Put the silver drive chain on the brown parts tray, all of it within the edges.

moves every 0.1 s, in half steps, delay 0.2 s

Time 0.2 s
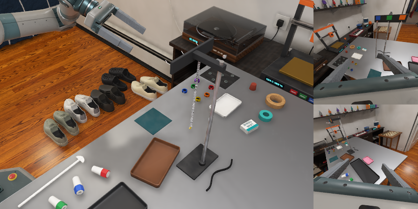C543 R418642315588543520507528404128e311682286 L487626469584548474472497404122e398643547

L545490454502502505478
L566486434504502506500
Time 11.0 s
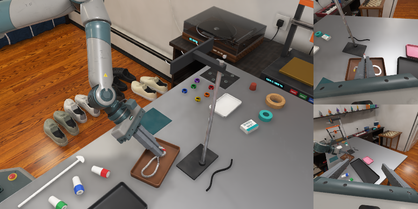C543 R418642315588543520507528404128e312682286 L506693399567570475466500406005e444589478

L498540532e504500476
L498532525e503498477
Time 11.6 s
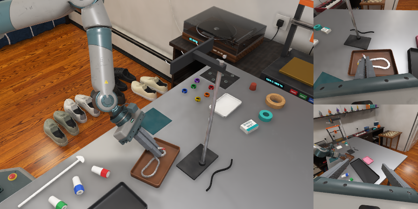C543 R418642315588543520507528404128e312682286 L506702405567570476466500406005e445589475

hold
hold
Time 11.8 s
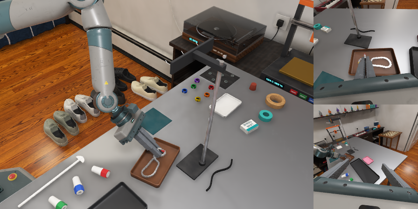C543 R418642315588543520507528404128e312682286 L506702406567570476466500406005e445589474

hold
hold
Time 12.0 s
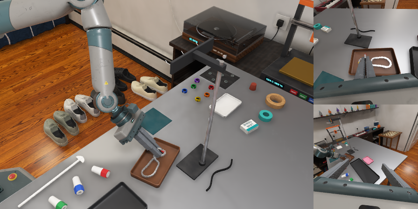C543 R418642315588543520507528404128e312682286 L506703406567570476466500406005e445589474

hold
L500498500
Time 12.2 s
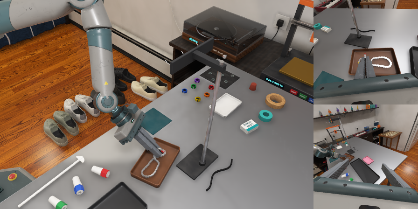C543 R418642315588543520507528404128e312682286 L506703406567570476466500406005e445589474

hold
hold
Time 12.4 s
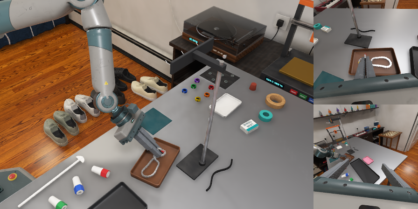C543 R418642315588543520507528404128e312682286 L506703406567570476466500406005e445589474

hold
L498498499
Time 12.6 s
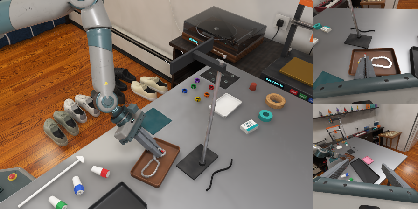C543 R418642315588543520507528404128e312682286 L506703406567570476466500406005e445589474

hold
hold
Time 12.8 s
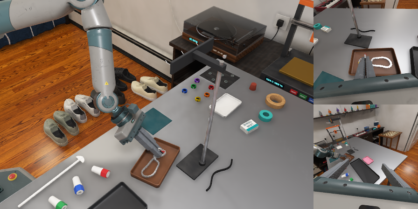C543 R418642315588543520507528404128e312682286 L506703406567570476466500406005e445589474

L498498499500500500527
hold
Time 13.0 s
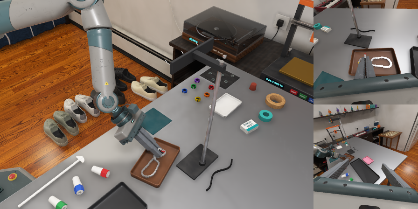C543 R418642315588543520507528404128e312682286 L506703406567570476466501406005e445589474

hold
hold
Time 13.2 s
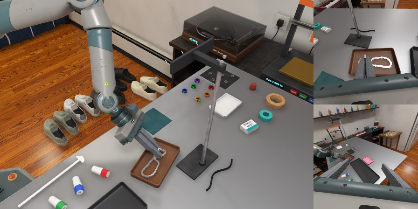C543 R418642315588543520507528404128e311682286 L506703406567570476466500406032e445589474

L495494502
L490486504
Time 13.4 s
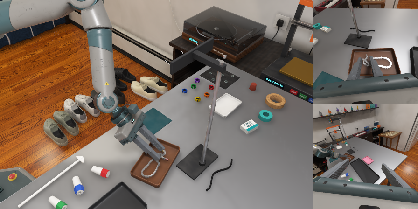C543 R418642315588543520507528404128e312682286 L506703406567570476466500406032e445589474

L480472507
L469456511
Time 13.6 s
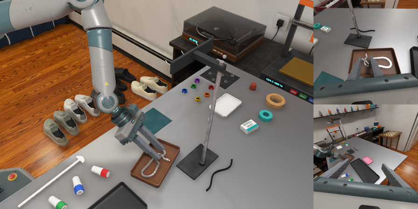C543 R418642315588543520507528404128e312682286 L506702406567570476466500406032e445589474

L462436513
L457420515
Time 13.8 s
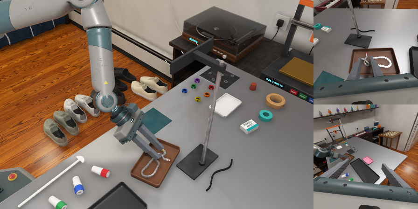C543 R418642315588543520507528404128e312682286 L505701406567570476466501406032e444587475

L459412516
L462414515
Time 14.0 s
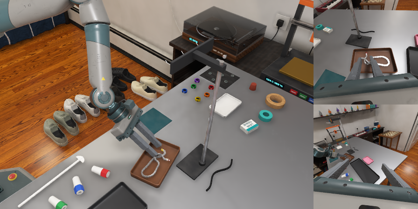C543 R418642315588543520507528404128e311682286 L501695408567570476465500406032e442582478

L469424511
L477440508
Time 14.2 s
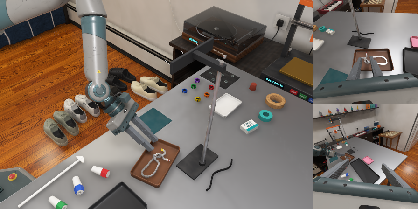C543 R418642315588543520507528404128e311682286 L498688409567570476466500406032e440577480

L485456505
L490474503
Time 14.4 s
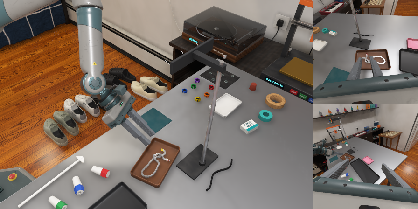C543 R418642315588543520507528404128e311682286 L496683409567570476466500406032e438572482

hold
hold
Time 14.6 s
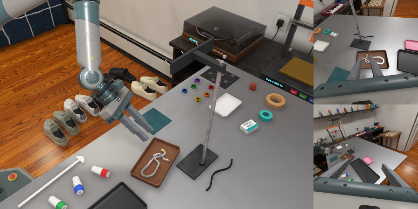C543 R418642315588543520507528404128e311682286 L496681410567570476466500406032e437570482

hold
hold
